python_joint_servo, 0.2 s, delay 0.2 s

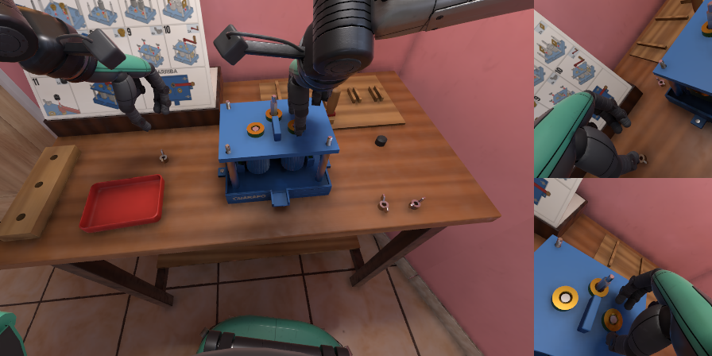R joints 129 28 -113 118 70 -67 91, 476 -5 984, 3 0 -100, 100 8 3, 39, tips 15 20 125, 24 74 125, 6 74 125, -10 40 63, -22 40 57. L joints 110 84 -95 129 74 -64 37, 462 260 982, -1 0 -100, -98 21 1, 33, tips 16 -23 124, 24 -72 125, 6 -71 125, -10 -40 66, -21 -39 60. Torso joints 225. Base. Head 6 46. Camera 142 9 1265, 58 8 -81, 11 -99 -2
right.servo_j([2.253, 0.493, -1.974, 2.059, 1.225, -1.176, 1.588])
right.gripper.move(0.039)
right.move_thumb(0.015, 0.020, 0.125)
right.move_index(0.024, 0.074, 0.125)
right.move_middle(0.006, 0.074, 0.125)
right.move_ring(-0.010, 0.040, 0.063)
right.move_little(-0.022, 0.040, 0.057)
left.servo_j([1.916, 1.463, -1.657, 2.249, 1.289, -1.110, 0.650])
left.gripper.move(0.033)
left.move_thumb(0.016, -0.023, 0.124)
left.move_index(0.024, -0.072, 0.125)
left.move_middle(0.006, -0.071, 0.125)
left.move_ring(-0.010, -0.040, 0.066)
left.move_little(-0.021, -0.039, 0.060)
torso.move(0.225)
base.move(0.000, 0.000, 0.000)
head.move(0.111, 0.804)

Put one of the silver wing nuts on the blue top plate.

right.servo_j([2.346, 0.731, -2.002, 2.176, 1.278, -1.175, 1.449])
right.move_index(0.024, 0.073, 0.125)
right.move_middle(0.006, 0.074, 0.126)
right.move_ring(-0.010, 0.040, 0.066)
right.move_little(-0.021, 0.040, 0.059)
left.servo_j([1.854, 1.503, -1.697, 2.152, 1.475, -0.926, 0.190])
left.gripper.move(0.029)
left.move_thumb(0.015, -0.025, 0.125)
left.move_index(0.023, -0.068, 0.126)
left.move_middle(0.006, -0.069, 0.125)
left.move_ring(-0.010, -0.041, 0.066)
base.move(0.000, 0.000, -0.001)
